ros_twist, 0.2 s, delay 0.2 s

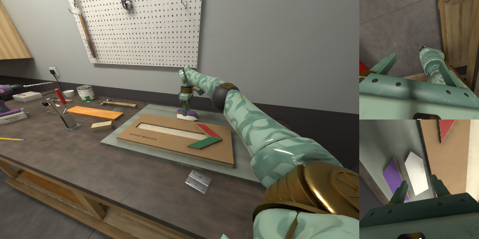R 606 -531 84, -1 -1 -100, -45 90 0, 62. L 376 318 214, 0 0 -100, 0 -100 0, 110. Base. Head -43 31. Camera 166 -62 416, 62 -58 -52, -68 -73 0

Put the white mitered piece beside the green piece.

right_twist: {linear: {x: 0.008, y: -0.006, z: -0.019}, angular: {x: 0.00, y: 0.00, z: 0.00}}
right_gripper: {position: 0.062}
left_twist: {linear: {x: 0.000, y: 0.000, z: 0.000}, angular: {x: 0.00, y: 0.00, z: 0.00}}
left_gripper: {position: 0.110}
cmd_vel: {linear: {x: 0.000, y: 0.000}, angular: {z: 0.00}}
head: {pan: 0.00, tilt: 0.00}
